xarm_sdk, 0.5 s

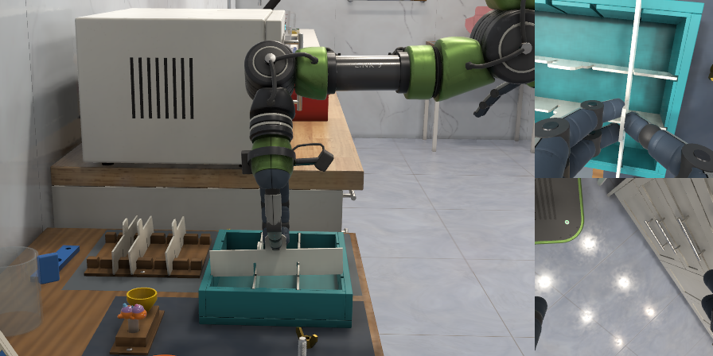R 195 -211 191, 34 3 -94, 94 8 34, 126, tips 0 -75 146, 12 74 147, -12 74 147. L 275 446 111, 3 -12 -99, -61 78 -11, 0, tips 0 7 145, 12 -7 147, -12 -7 146. Base. Camera -370 1245 470, 62 -74 -25, -77 -64 1
right.set_servo_cartesian([194.9, -211.4, 191.4, 160.2, -0.1, 94.9])
right.set_gripper_position(850)
right.move_thumb(0.0, -74.9, 145.6)
right.move_index(11.5, 73.7, 146.7)
right.move_middle(-11.5, 73.7, 146.7)
left.set_servo_cartesian([274.8, 446.0, 111.0, -173.7, -2.7, -142.3])
left.set_gripper_position(0)
left.move_thumb(0.0, 6.9, 144.7)
left.move_index(11.5, -7.1, 146.6)
left.move_middle(-11.5, -7.5, 146.3)
base.move(0.0, 0.0, 0.0)

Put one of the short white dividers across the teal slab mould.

right.move_index(11.5, 73.6, 146.7)
right.move_middle(-11.5, 73.6, 146.7)
left.set_servo_cartesian([274.6, 445.9, 99.5, -173.7, -1.2, -142.3])
left.move_thumb(0.0, -12.2, 134.7)
left.move_index(11.5, 9.1, 138.9)
left.move_middle(-11.5, 7.5, 139.6)
base.move(0.0, -0.3, 0.0)
